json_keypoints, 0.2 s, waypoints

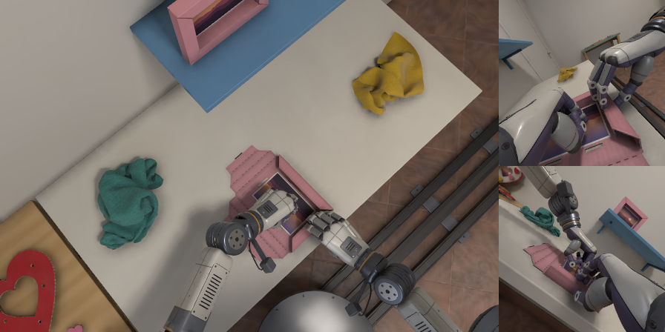R 351 -204 806, 58 5 -82, 81 9 58, 16, tips 15 34 123, 21 65 125, 4 66 125, -13 62 121, -27 61 110. L 421 -198 794, -22 -35 -91, -9 94 -34, 0, tips 21 -44 80, 17 -49 125, 6 -44 74, -10 -40 66, -23 -39 60. Base. Camera 390 -26 1816, 18 -16 -97, -67 -75 0
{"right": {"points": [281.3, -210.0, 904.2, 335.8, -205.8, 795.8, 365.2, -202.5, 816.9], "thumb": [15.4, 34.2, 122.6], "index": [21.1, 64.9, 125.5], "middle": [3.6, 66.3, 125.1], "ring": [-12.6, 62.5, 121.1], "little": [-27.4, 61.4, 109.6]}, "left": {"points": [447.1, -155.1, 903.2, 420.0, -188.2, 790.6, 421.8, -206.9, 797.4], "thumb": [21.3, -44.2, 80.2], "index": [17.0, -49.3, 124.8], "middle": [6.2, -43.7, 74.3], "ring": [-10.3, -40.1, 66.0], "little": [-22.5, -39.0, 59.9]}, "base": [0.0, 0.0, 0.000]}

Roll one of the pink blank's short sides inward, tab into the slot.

{"right": {"points": [274.9, -213.3, 899.3, 341.8, -206.3, 799.4, 358.1, -204.4, 812.6], "thumb": [15.4, 36.5, 122.3], "index": [20.9, 60.6, 124.8], "middle": [3.8, 64.2, 124.4], "ring": [-12.7, 61.8, 121.3], "little": [-27.5, 61.8, 109.6]}, "left": {"points": [447.5, -158.0, 890.1, 419.5, -189.2, 777.3, 421.2, -208.1, 783.8], "thumb": [21.3, -44.3, 79.9], "index": [16.0, -54.3, 125.8], "middle": [6.2, -43.7, 74.2], "ring": [-10.3, -40.1, 65.9], "little": [-22.3, -38.8, 60.7]}, "base": [0.0, -0.1, 0.000]}
